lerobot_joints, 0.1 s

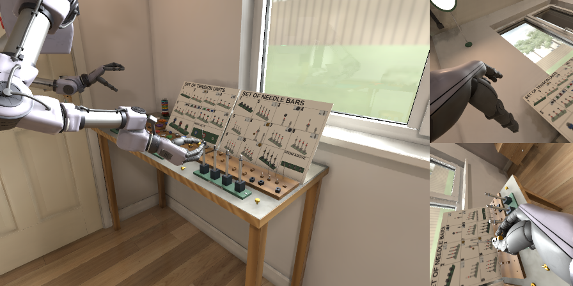R joints -37 38 119 138 37 24, 379 -398 129, 98 20 0, 16 -80 -58, 9, tips 15 35 125, 21 58 125, 5 59 125, -11 41 61, -27 38 56. L joints -58 15 135 1 28 -1, 289 257 288, 92 -15 -37, -34 20 -92, 96, tips 15 12 123, 26 -105 124, 5 -106 125, -16 -106 122, -40 -102 103. Torso joints 610. Base. Camera -10 -1086 434, 52 78 -35, 84 -55 1
{"right_j1.pos": -36.9, "right_j2.pos": 37.8, "right_j3.pos": 119.3, "right_j4.pos": 137.6, "right_j5.pos": 37.3, "right_j6.pos": 23.6, "right_grip.pos": 9, "right_thumb_x.pos": 14.9, "right_thumb_y.pos": 34.9, "right_thumb_z.pos": 124.6, "right_index_x.pos": 21.4, "right_index_y.pos": 57.8, "right_index_z.pos": 125.0, "right_middle_x.pos": 5.0, "right_middle_y.pos": 59.1, "right_middle_z.pos": 124.9, "right_ring_x.pos": -11.5, "right_ring_y.pos": 41.1, "right_ring_z.pos": 61.4, "right_little_x.pos": -27.3, "right_little_y.pos": 38.5, "right_little_z.pos": 55.6, "left_j1.pos": -57.6, "left_j2.pos": 14.8, "left_j3.pos": 135.1, "left_j4.pos": 0.8, "left_j5.pos": 28.4, "left_j6.pos": -0.8, "left_grip.pos": 100, "left_thumb_x.pos": 15.0, "left_thumb_y.pos": 12.0, "left_thumb_z.pos": 123.1, "left_index_x.pos": 25.9, "left_index_y.pos": -105.5, "left_index_z.pos": 124.4, "left_middle_x.pos": 5.0, "left_middle_y.pos": -106.2, "left_middle_z.pos": 125.3, "left_ring_x.pos": -16.1, "left_ring_y.pos": -106.3, "left_ring_z.pos": 121.7, "left_little_x.pos": -39.7, "left_little_y.pos": -102.0, "left_little_z.pos": 103.2, "t1.pos": 610.4, "forward.pos": 0.0, "left.pos": 0.0, "turn_left.pos": 0.0}

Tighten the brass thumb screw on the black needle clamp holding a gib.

{"right_j1.pos": -37.4, "right_j2.pos": 45.3, "right_j3.pos": 119.9, "right_j4.pos": 151.0, "right_j5.pos": 36.5, "right_j6.pos": 29.2, "right_grip.pos": 0, "right_thumb_x.pos": 15.4, "right_thumb_y.pos": 39.9, "right_thumb_z.pos": 123.5, "right_index_x.pos": 21.5, "right_index_y.pos": 56.4, "right_index_z.pos": 124.5, "right_middle_x.pos": 5.0, "right_middle_y.pos": 55.8, "right_middle_z.pos": 123.5, "right_ring_x.pos": -11.5, "right_ring_y.pos": 41.1, "right_ring_z.pos": 60.4, "right_little_x.pos": -27.3, "right_little_y.pos": 38.5, "right_little_z.pos": 54.6, "left_j1.pos": -57.6, "left_j2.pos": 14.7, "left_j3.pos": 135.1, "left_j4.pos": 0.8, "left_j5.pos": 28.3, "left_j6.pos": -0.8, "left_grip.pos": 100, "left_thumb_x.pos": 15.0, "left_thumb_y.pos": 11.9, "left_thumb_z.pos": 123.1, "left_index_x.pos": 25.9, "left_index_y.pos": -105.4, "left_index_z.pos": 124.4, "left_middle_x.pos": 5.0, "left_middle_y.pos": -106.2, "left_middle_z.pos": 125.3, "left_ring_x.pos": -16.1, "left_ring_y.pos": -106.3, "left_ring_z.pos": 121.7, "left_little_x.pos": -39.7, "left_little_y.pos": -102.0, "left_little_z.pos": 103.2, "t1.pos": 610.3, "forward.pos": -0.1, "left.pos": -0.3, "turn_left.pos": 0.0}
